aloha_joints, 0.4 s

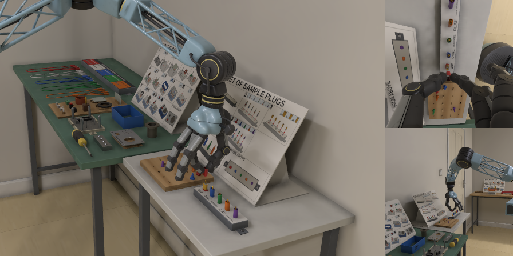R joints -37 65 -64 95 61 66 123, 750 -38 96, -7 -2 -100, -97 -22 7, 5, tips 0 -16 176, 30 94 176, 0 12 178, -30 95 176. Torso joints 528. Camera 367 -1213 676, 26 90 -36, 96 -27 3
[-0.648, 1.141, -1.114, 1.665, 1.067, 1.152, 2.140, 0.04, 0.000, -0.016, 0.176, 0.030, 0.094, 0.176, 0.000, 0.012, 0.178, -0.030, 0.095, 0.176, 0.528]

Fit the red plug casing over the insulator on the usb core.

[-0.642, 1.145, -1.101, 1.674, 1.076, 1.121, 2.092, 0.00, 0.000, -0.008, 0.173, 0.030, 0.094, 0.176, 0.000, -0.001, 0.172, -0.030, 0.095, 0.176, 0.528]
